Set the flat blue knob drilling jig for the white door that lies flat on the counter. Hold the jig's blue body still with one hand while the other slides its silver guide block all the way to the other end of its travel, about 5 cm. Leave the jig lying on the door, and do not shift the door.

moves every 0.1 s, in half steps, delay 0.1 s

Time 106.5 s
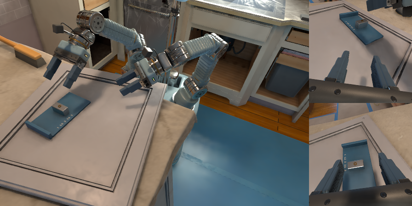C544 R428614383462556426411500546072e488630478 L477624393416544468464500593047e577620470

done
